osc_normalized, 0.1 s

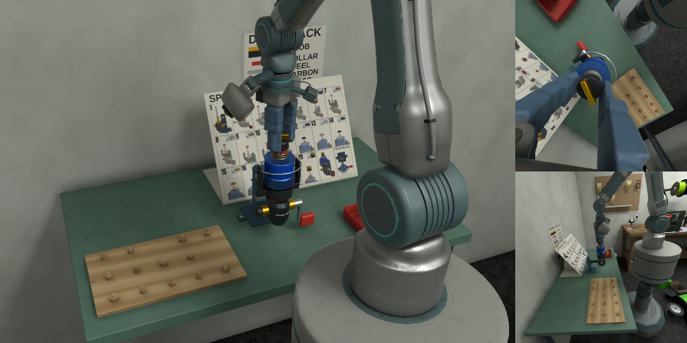R 406 180 271, 0 -1 -100, -80 60 0, 36. Base. Camera -631 266 836, 85 -4 -52, -3 -100 2

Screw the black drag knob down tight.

[0.023, 0.012, 0.000, 0.006, 0.000, -0.338, 0.41, 0.000, 0.000, 0.000]
